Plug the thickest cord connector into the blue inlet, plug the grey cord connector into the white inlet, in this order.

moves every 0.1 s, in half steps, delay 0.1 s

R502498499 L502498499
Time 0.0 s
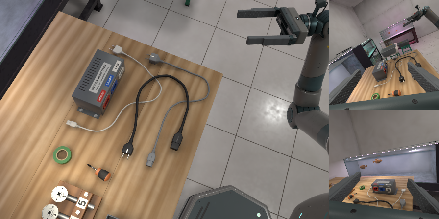C569 R574684390400507495498534594128e650746342 L472693241514516598593531482128e518743155

R500498497
R496498495502498499500
R488498491503496500500
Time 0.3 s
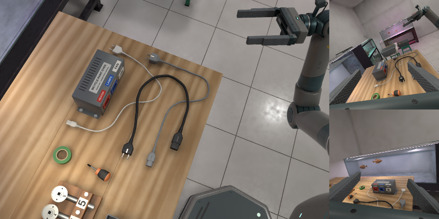C569 R574684390400507495498534594128e650746342 L472693241514516598593531482128e518743155

R477496487504492499500
R465496481507488499500
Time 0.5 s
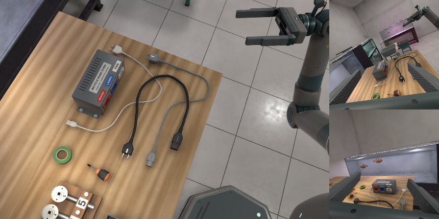C569 R573684389400507493496533594128e650746343 L472693241514516598593531482128e518743155

R456496476510486497500e492488519
R448498469513482497500e492486522
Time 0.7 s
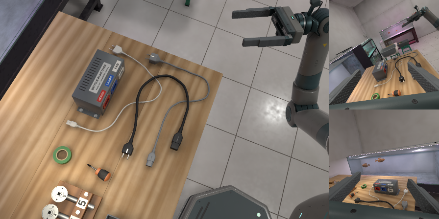C569 R569684388401508490493531595128e649746344 L472693241514516598593531482128e518743155

R441500462515480496500e491484525
R435502455518476497500e486482528
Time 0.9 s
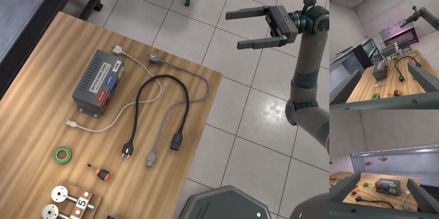C569 R564684385402510485488527595128e648744346 L472693241514516598593531482128e518743155

R428506449519474495500e483480531
R425508442519470495500e480476533
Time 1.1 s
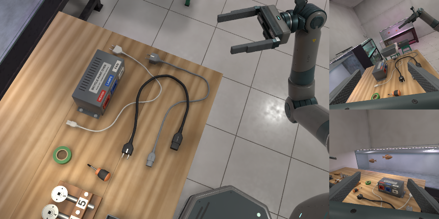C569 R558685381403512478481522596128e647743348 L472693241514516598593531482128e518743155

R423514436521470494500e479474534
R423520430521468494500e480472536
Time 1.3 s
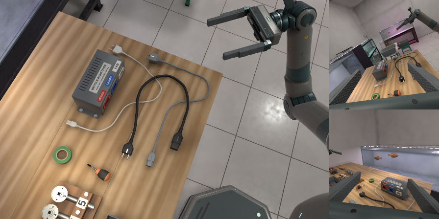C569 R551686377406515470472517595128e645741351 L472693241514516598593531482128e518743155

R425526426522466493500e480470536
R427534422522466493500e481468537
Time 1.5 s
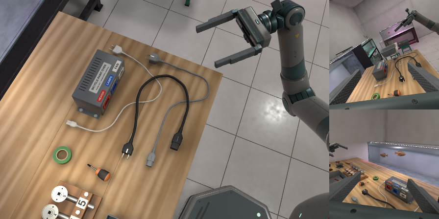C569 R544688370410519462463511592128e644739354 L472693241514516598593531482128e518743155

R432542419522464493500e481466537
R441550417522464493500e483466536
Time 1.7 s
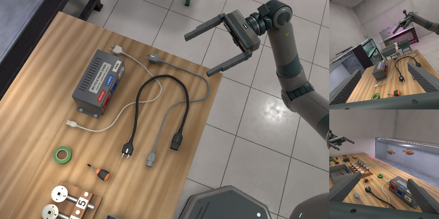C569 R537691364415524454454506588128e642736357 L472693241514516598593531482128e518743155

R449556418522464493500e483466536
R458564419521466491500e484464535
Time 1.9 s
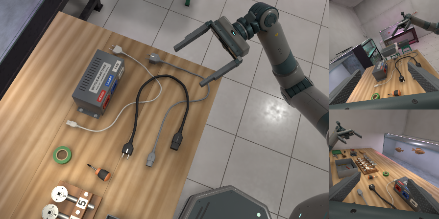C569 R532696356421529446444502583128e641733360 L472693241514516598593531482128e518743155

R464572421521466491500e486464534
R474578427520466490500e487462533
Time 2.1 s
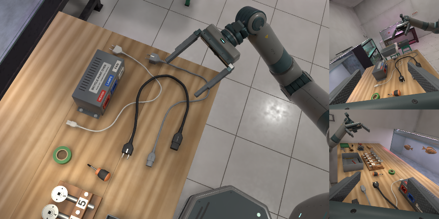C569 R528702349428535440436498576128e639730364 L472693241514516598593531482128e518743155

R485582431520468490500e488462530
R492584438517470489500e489464529
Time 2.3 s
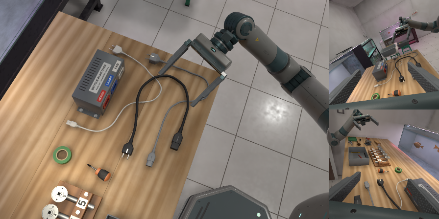C569 R526707344434540436429496571128e638727366 L472693241514516598593531482128e518743155

R502586443517472489500e492466526
R510586451514472489500e492466526
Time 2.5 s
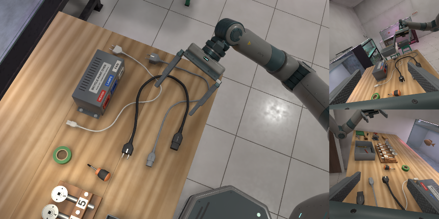C569 R524714339442545433423495564128e638723369 L472693241514516598593531482128e518743155

R517586459514474489500e496468524
R521582466513476490500e497470522
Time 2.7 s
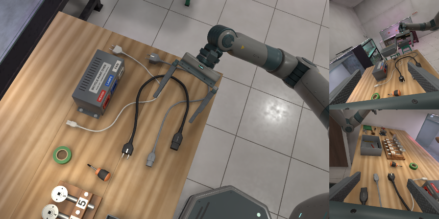C569 R525724333451551430416495554128e637721371 L472693241514516598593531482128e518743155

R526578472513480490500e497472520
R528572478510482490500e498474517
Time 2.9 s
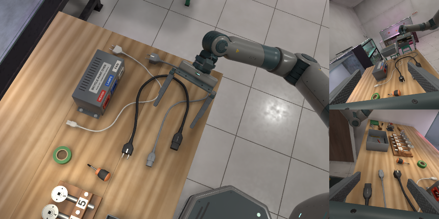C569 R527732330458556428412495548128e637718373 L472693241514516598593531482128e518743155

R531566481508484491500e498476514
R529558485508486491500e499480511
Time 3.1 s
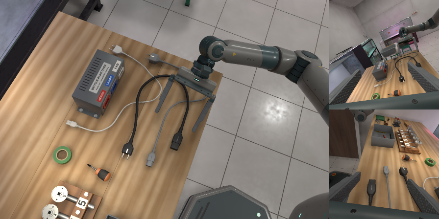C569 R529738329464559428410497543128e637715375 L472693241514516598593531482128e518743155

R529552488507488492500e500484510
R525542493506490495500e497486510
